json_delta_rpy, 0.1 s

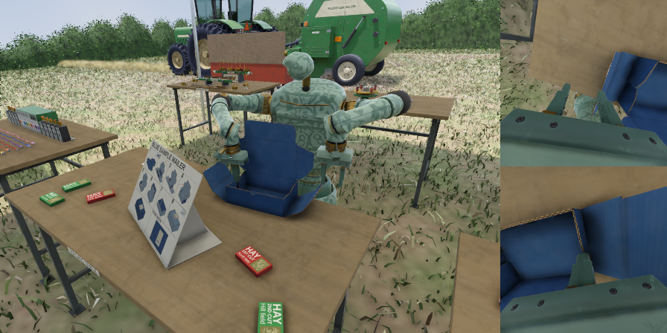R 630 -101 75, 0 10 -100, 7 -99 -10, 0. L 603 289 144, 0 -1 -100, 7 -100 0, 50. Base. Camera 1502 523 623, -77 -49 -42, -52 85 -4

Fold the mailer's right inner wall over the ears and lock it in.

{"left": {"position": {"x": -0.3, "y": 2.8, "z": -13.4}}}
